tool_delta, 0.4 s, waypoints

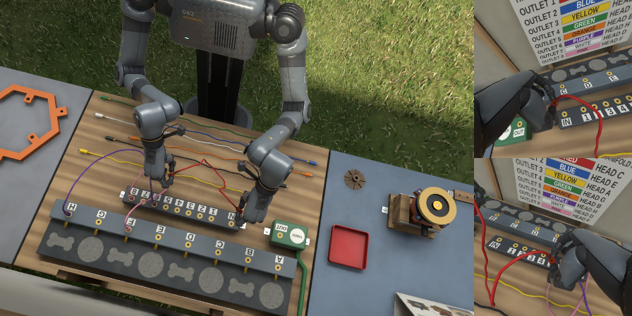R -110 1065 363, 37 93 1, -30 13 -94, 1, tips 16 34 107, 25 57 110, 6 45 64, -14 43 56. L 102 1056 252, -32 94 14, 6 -13 99, 1, tips 15 -33 108, 25 -57 110, 6 -45 63, -14 -43 56. Base. Camera 1236, 8 92 37, 100 -9 0

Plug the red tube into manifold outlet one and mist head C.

R602555579508539494499t504516492i499483488m500500500r500500500 L520402536493541503499t504483492i499516489m500500500r500500500
